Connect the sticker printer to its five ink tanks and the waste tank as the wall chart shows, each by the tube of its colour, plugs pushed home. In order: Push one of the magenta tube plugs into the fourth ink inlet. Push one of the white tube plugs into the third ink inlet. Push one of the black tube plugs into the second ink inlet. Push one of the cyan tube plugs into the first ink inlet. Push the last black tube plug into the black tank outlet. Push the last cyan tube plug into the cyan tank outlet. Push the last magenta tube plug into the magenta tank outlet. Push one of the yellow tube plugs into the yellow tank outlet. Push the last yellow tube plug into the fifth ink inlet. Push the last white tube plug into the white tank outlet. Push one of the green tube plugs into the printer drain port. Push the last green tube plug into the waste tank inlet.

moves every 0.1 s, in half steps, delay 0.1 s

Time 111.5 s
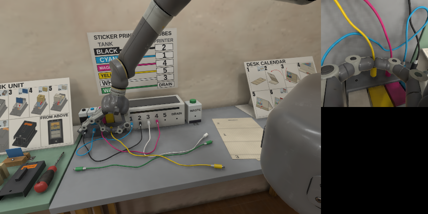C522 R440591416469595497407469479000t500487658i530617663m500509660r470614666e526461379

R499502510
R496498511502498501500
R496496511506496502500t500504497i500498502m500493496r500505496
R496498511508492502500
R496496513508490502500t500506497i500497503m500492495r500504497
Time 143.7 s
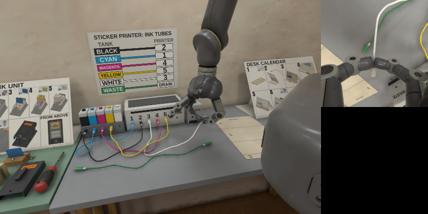C522 R533571392495600507416492553000t500486658i530616664m500508660r470617663e560414356

R433468399505474504500
R420480409505472504500
R403492429505470506500
R389498454506468506500
R380502487504468508500
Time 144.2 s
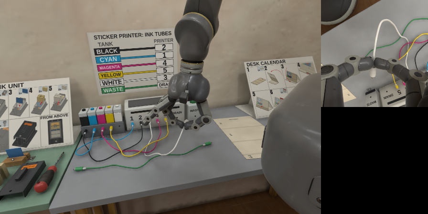C522 R511565368488599511405486529000t500486658i530616664m500508660r470617663e550405337

R379504518504470508500
R386510548504472508500
R394516563504474508500
R401520575504478508500
R408526584504480508500
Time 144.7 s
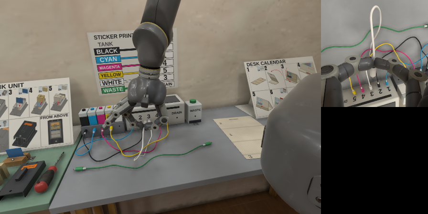C522 R479567377480597510402480502000t500486658i530616664m500508660r470617663e538413345

R415534589502482507500
R421540590502482507500e494582584
R430548589502484507500
R441554586504486508500
R456554572504488508500
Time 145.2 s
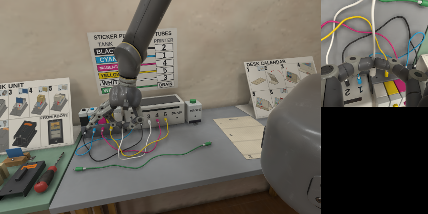C522 R456578400474596507404476484000t500486658i530616664m500508660r470617663e533434366

R469554557503490505500
R483548541503492505500
R493540527i500501500r500500501
R500520515501498503500
hold
